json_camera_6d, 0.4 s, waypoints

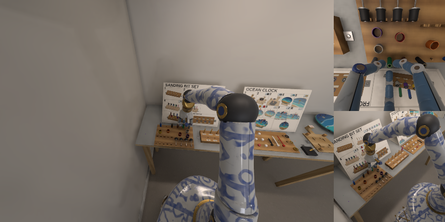R 122 92 793, -1 69 72, -82 -42 39, 21, tips 0 -18 146, 16 9 146, -16 9 146. Base. Camera 1541, 0 -69 -72
{"arm": {"position": [0.122, 0.092, 0.793], "rotation": [-0.576, 0.587, -0.569, -0.818, -0.423, 0.391], "gripper": 0.021, "thumb": [0.000, -0.018, 0.146], "index": [0.016, 0.009, 0.146], "middle": [-0.016, 0.009, 0.146]}, "base": [0.000, 0.000, 0.000]}

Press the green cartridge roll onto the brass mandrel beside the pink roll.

{"arm": {"position": [0.122, 0.102, 0.803], "rotation": [-0.575, 0.587, -0.569, -0.818, -0.424, 0.389], "gripper": 0.021, "thumb": [0.000, -0.018, 0.147], "index": [0.016, 0.009, 0.146], "middle": [-0.016, 0.009, 0.146]}, "base": [0.000, 0.000, 0.000]}
